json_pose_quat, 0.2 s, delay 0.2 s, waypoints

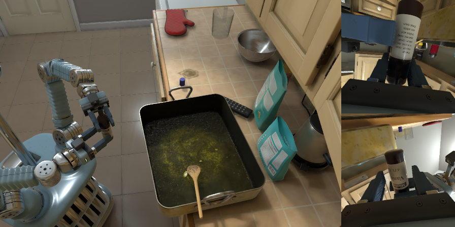R 425 94 1023, 31 95 0, -95 31 0, 58. L 442 103 1073, 79 -56 -25, 57 82 0, 40. Camera 902 -344 1820, -27 60 -75, 91 42 0
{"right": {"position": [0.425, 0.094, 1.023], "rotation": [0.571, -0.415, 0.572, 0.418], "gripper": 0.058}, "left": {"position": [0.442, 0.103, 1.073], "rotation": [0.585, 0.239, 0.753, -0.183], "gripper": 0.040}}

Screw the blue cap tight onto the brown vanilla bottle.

{"right": {"position": [0.435, 0.124, 1.023], "rotation": [0.571, -0.417, 0.573, 0.415], "gripper": 0.056}, "left": {"position": [0.442, 0.103, 1.074], "gripper": 0.001}}
